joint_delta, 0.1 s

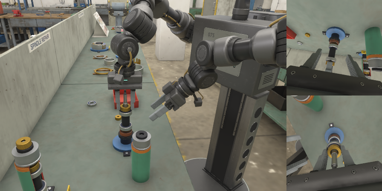R joints 119 -8 -129 70 -57 41 -71, 594 -13 988, 1 0 -100, 88 -47 0, 37. L joints 109 25 -111 130 -47 -34 148, 514 50 974, 55 -45 -71, 63 77 0, 70. Torso joints 680. Base. Camera 909 568 1353, -50 -75 -44, -84 55 2

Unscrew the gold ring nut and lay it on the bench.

R502501495506504504206491 L500498500501499499503500 B500500500
